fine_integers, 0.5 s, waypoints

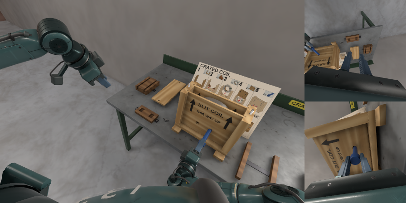R 490 -75 107, 94 -33 0, 0 0 -100, 28. L 448 328 385, 47 -8 -88, 59 77 25, 24. Base. Head 19 43. Camera 107 27 681, 69 24 -69, 33 -94 0
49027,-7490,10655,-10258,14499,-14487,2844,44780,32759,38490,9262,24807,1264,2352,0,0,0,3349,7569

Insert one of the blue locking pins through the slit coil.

51607,-8463,10712,-10263,14494,-14488,19,44775,32749,38476,9263,24807,1262,2352,-1,0,0,3343,7569
